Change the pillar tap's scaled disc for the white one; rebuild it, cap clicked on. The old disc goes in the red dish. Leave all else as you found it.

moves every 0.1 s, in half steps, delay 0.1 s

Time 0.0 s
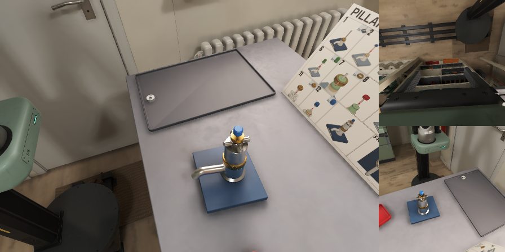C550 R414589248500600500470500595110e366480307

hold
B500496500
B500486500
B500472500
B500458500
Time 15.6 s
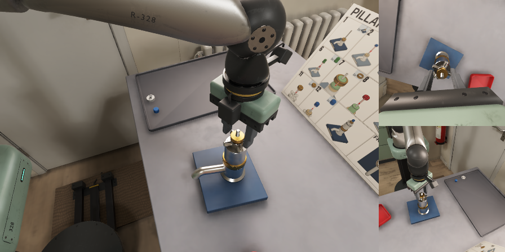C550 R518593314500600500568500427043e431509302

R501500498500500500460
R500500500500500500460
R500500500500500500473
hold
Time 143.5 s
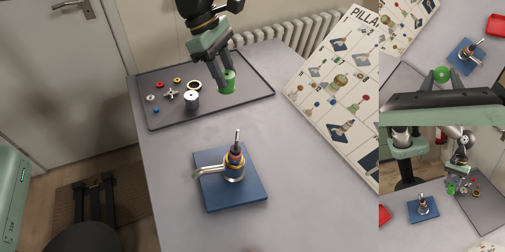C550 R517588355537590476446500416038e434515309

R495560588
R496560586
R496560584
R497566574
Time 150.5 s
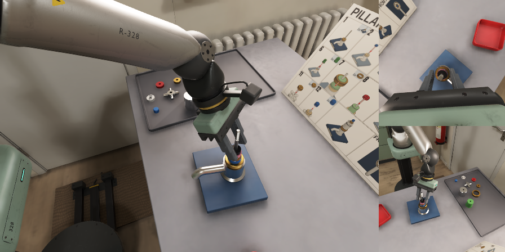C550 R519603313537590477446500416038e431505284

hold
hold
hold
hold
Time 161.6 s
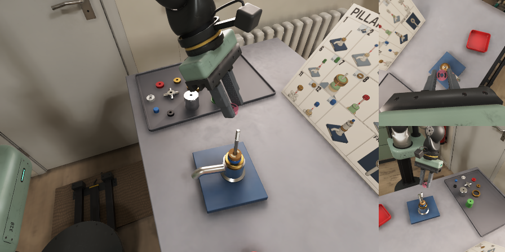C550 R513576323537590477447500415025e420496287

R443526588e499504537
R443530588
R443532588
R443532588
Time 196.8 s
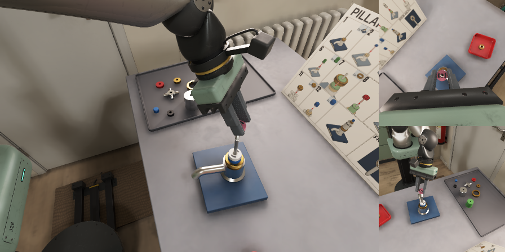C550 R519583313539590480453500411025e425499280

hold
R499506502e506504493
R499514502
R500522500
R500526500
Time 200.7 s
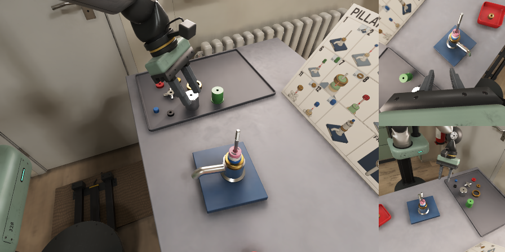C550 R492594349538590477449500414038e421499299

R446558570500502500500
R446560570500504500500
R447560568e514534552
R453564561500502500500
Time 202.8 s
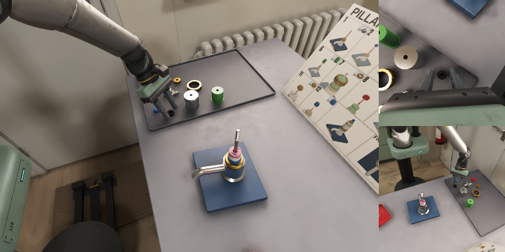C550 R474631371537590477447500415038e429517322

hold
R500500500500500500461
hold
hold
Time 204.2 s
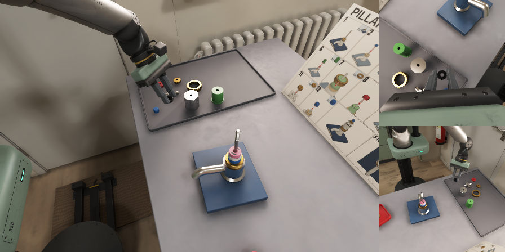C550 R479608365537590477447500415022e424505311

R554434430
R557438427
R557438425
R557440425
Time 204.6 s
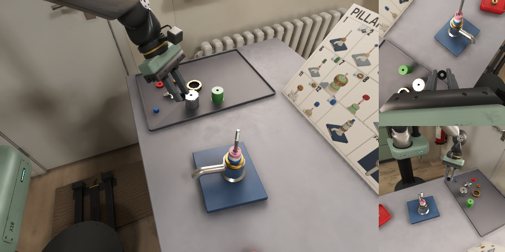C550 R491594350537590477447500415022e421499299

R557442425
R558442423
R560444422
R560454422
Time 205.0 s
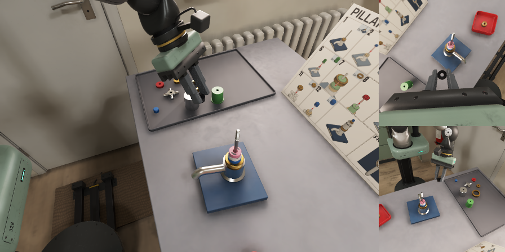C550 R504581333537590477447500415022e420495290

R563464420e510504459
R560480422e518510461
R552502430
R534524456
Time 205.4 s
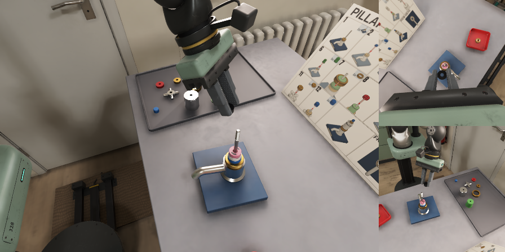C550 R517577316537590477447500415022e423497282

R516536480
R506528493
R501514498
R500506500
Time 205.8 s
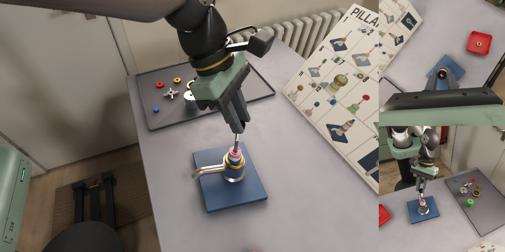C550 R519583313537590477447500415022e425499281

hold
R500500500
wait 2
R500506500
R500514500
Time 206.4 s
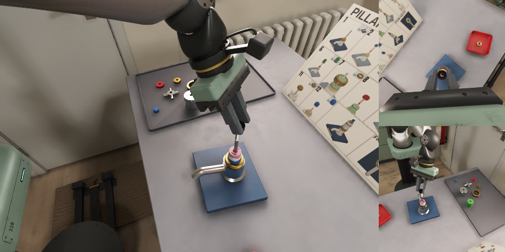C550 R519583313537590477447500415022e426499281

R500518500
R500522500
R499536502
R499548502
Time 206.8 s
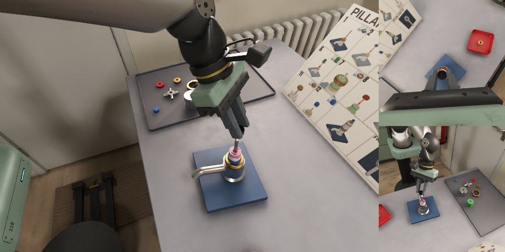C550 R519588313537590477446500416022e427501281

R500554500
R500552500
R500544500
R500532500
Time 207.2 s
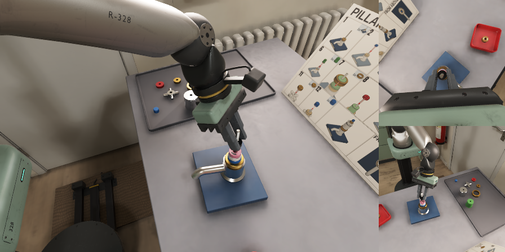C550 R519599313537590477447500415022e431504283

R500522500
R500514500
hold
hold
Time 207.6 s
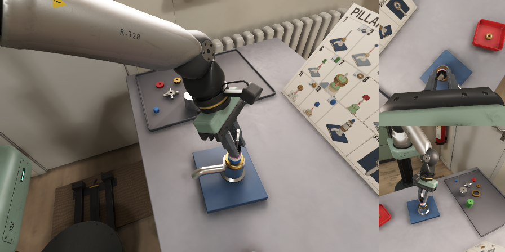C550 R519603313537590477447500415022e432505283

R500502500500500500517
hold
hold
hold
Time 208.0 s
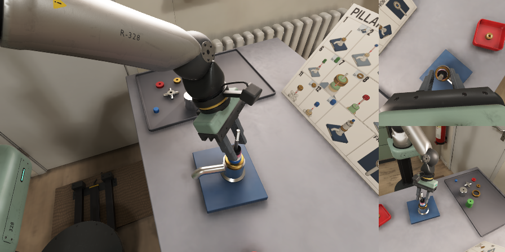C550 R519604313537590477447500415039e432506283

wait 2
R500488500
R500474500
R500454500
R500434500
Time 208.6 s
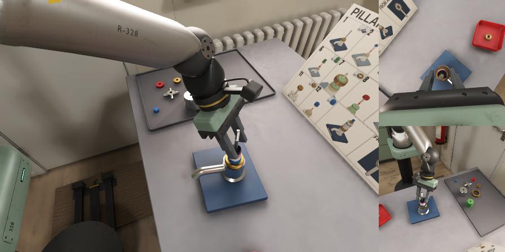C550 R519600313537590477447500415039e430503283

R500420500
R499414502e478480489
R501424519
R498444541
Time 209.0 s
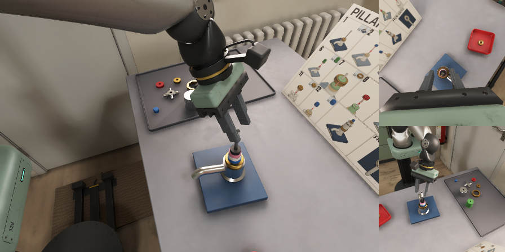C550 R519582314537590477447500415039e425499281

R497476574
R495508596500500500516
R494532605
R495542603
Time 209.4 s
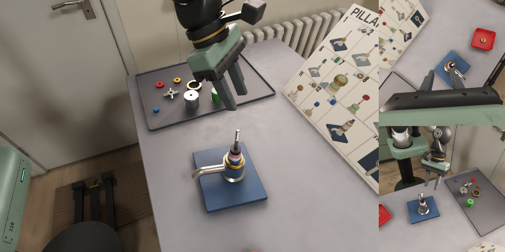C550 R518579331537590477447500415055e429504292

R494550598
R494554598
R495556596
R495558594
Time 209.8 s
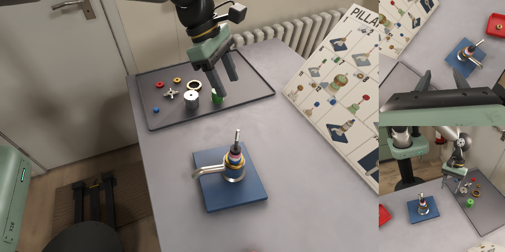C550 R517590353537590477447500416055e434515307

R495558594
R496556593
R495558590
R495558582
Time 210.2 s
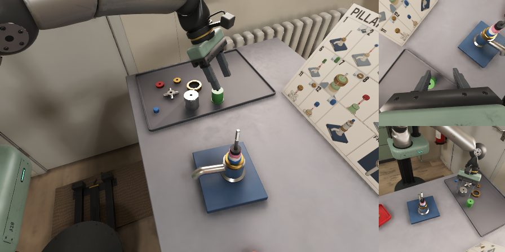C550 R516603374537590477446500416055e437530323

R497556562
R499554537
R499542516e506534514
R500526506e506518500
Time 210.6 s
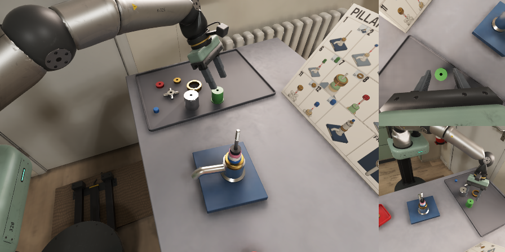C550 R515615385537590477446500416055e437543331

R500512500
hold
hold
hold
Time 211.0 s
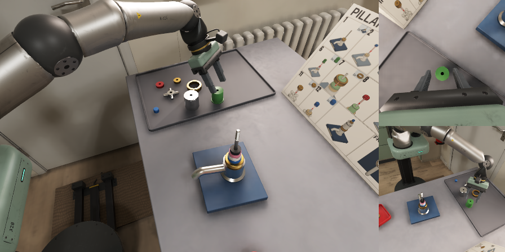C550 R515617386537590477447500415055e438544331

hold
R500514500
R500528500
R500536500
R500534500
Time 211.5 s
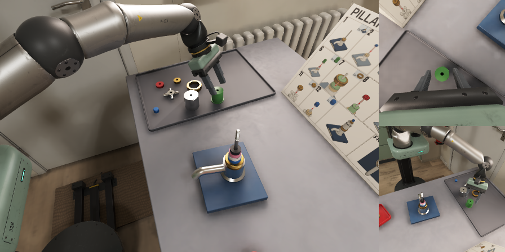C550 R515621386537590477447500415055e438546331

R500526500
R500516500
R500508500
hold
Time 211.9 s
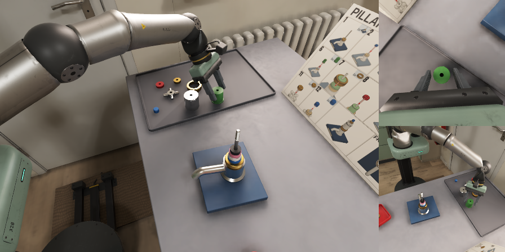C550 R515626385537590477447500415055e438548332

hold
R500500500500500500460
R500500500500500500460
R500500500500500500460
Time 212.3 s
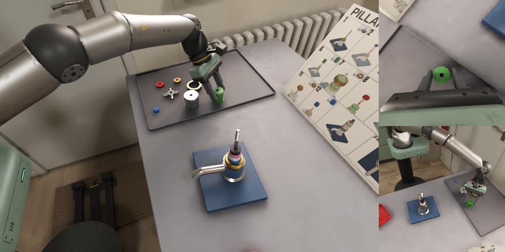C550 R515626385537590477447500415038e438548332

R499500502500500500490
R500500500500500500490
R500500500500500500490
hold
hold
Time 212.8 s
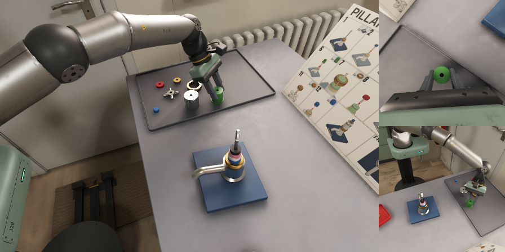C550 R515626386537590477447500415038e438548332

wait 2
R500486500
R500468500
R500440500
R500418494
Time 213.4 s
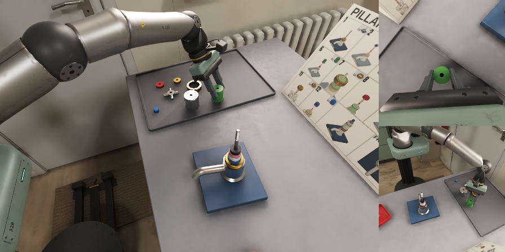C550 R515622386537590477447500415038e438544331

R502410473
R503416449
R505426426
R504436416
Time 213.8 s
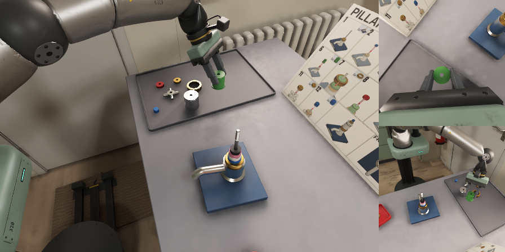C550 R515603378537590477447501415038e436528322

R505442412e495432426
R505440412e492438429
R503440411e484440433
R503442411e481446436
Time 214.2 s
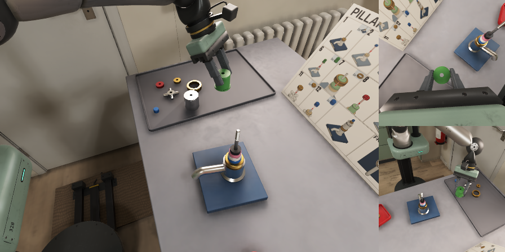C550 R517589358537590477447500415038e434514306

R505444412
R506446408
R505450406
R505456406
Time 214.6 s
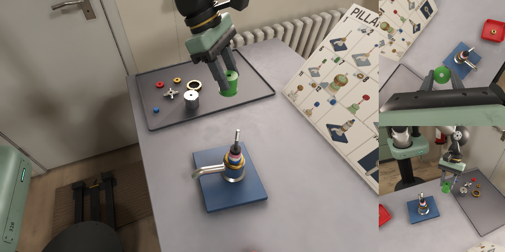C550 R517577338537590477447500415038e428503292

R505468406
R504484407
R505516426
R504544449
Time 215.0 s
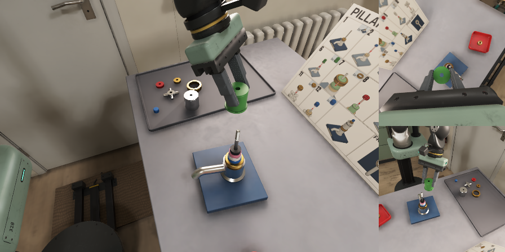C550 R518572318537590477447500415038e423498282

R501564475
R500568494
R500554500
R500532500
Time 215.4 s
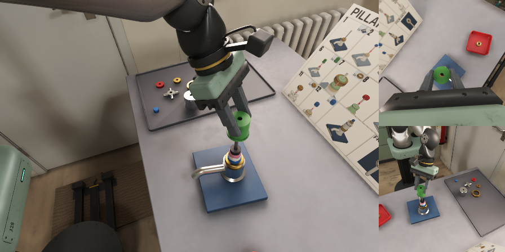C550 R519585313537590477447500415038e426500282

R498514499
hold
hold
hold
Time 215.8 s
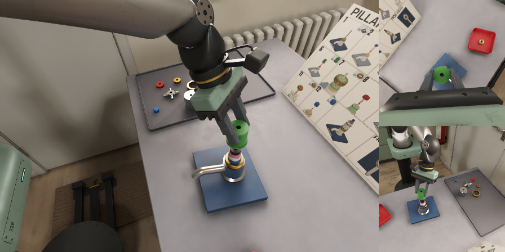C550 R519588313537590477447500415038e427500282

R502506501
R501512502
R499514502
R498510499e506504495
R501506498
